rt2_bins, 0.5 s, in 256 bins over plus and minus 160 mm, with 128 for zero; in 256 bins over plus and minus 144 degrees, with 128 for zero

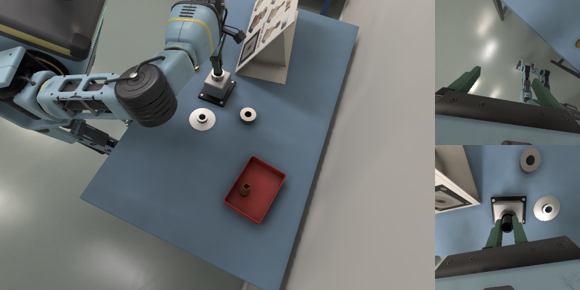R 520 -30 979, 15 -3 -99, -19 -98 0, 21. L 301 384 1082, 0 0 -100, 0 -100 0, 110. Base. Camera 526 -622 1616, 0 44 -90, 100 3 2

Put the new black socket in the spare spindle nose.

0 128 128 121 128 128 128 224 128 128 128 128 128 128 0 128 128 128
